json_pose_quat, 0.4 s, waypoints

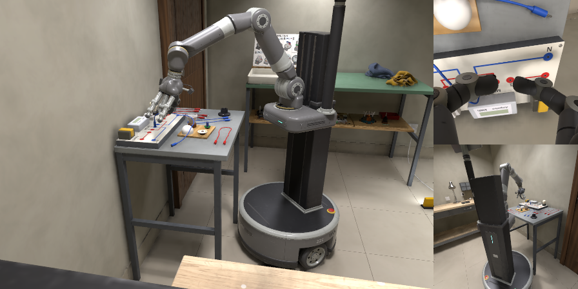R 699 -47 924, 21 -10 -97, 71 70 8, 18, tips 0 -22 158, 30 125 157, 0 19 160, -30 124 157. Base. Camera 1102 1380 1396, -38 -84 -39, -91 42 -1
{"arm": {"position": [0.699, -0.047, 0.924], "rotation": [0.115, 0.390, 0.914, -0.006], "gripper": 0.018, "thumb": [0.000, -0.022, 0.158], "index": [0.030, 0.125, 0.157], "middle": [0.000, 0.019, 0.160], "ring": [-0.030, 0.124, 0.157]}, "base": [0.000, 0.000, 0.000]}

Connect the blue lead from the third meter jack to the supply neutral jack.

{"arm": {"position": [0.664, 0.056, 0.846], "rotation": [0.123, 0.459, 0.880, 0.006], "gripper": 0.017, "ring": [-0.030, 0.125, 0.156]}, "base": [0.000, 0.000, -0.001]}
